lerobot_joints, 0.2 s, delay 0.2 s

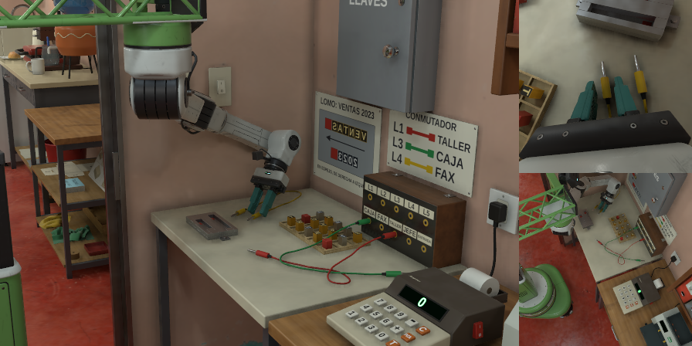R joints -55 76 112 47 -105 -104 -16, 731 222 21, -60 -25 -76, -39 92 0, 30. Torso joints 425. Base. Camera -307 -1335 664, 54 80 -27, 83 -56 0
{"j1.pos": -55.3, "j2.pos": 75.6, "j3.pos": 111.8, "j4.pos": 47.5, "j5.pos": -105.1, "j6.pos": -103.6, "j7.pos": -15.8, "grip.pos": 32, "t1.pos": 425.0, "forward.pos": 0.0, "left.pos": 0.0, "turn_left.pos": 0.0}

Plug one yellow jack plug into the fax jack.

{"j1.pos": -55.3, "j2.pos": 75.4, "j3.pos": 111.7, "j4.pos": 47.2, "j5.pos": -105.0, "j6.pos": -103.5, "j7.pos": -15.7, "grip.pos": 0, "t1.pos": 425.1, "forward.pos": 0.2, "left.pos": 0.0, "turn_left.pos": 0.0}
